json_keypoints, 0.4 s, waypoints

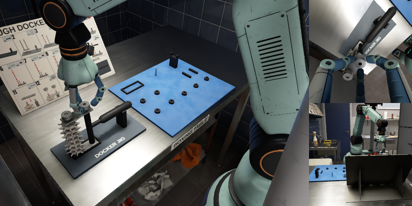R 429 165 180, 0 0 -100, -100 -5 0, 31, tips 0 -24 146, 20 12 146, -20 12 146. Base. Camera -13 423 598, 47 -60 -65, -76 -64 4
{"arm": {"points": [429.1, 165.3, 300.2, 455.1, 166.7, 180.3, 403.7, 164.0, 180.2], "thumb": [0.0, -24.2, 146.2], "index": [20.4, 11.5, 146.2], "middle": [-20.5, 11.6, 146.3]}, "base": [0.0, 0.0, 0.000]}

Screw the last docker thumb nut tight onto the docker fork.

{"arm": {"points": [429.1, 165.3, 296.5, 449.9, 163.0, 176.5, 408.6, 167.6, 176.5], "thumb": [0.0, -19.4, 146.2], "index": [15.2, 9.1, 145.3], "middle": [-15.1, 9.1, 145.4]}, "base": [-0.1, 0.1, 0.000]}
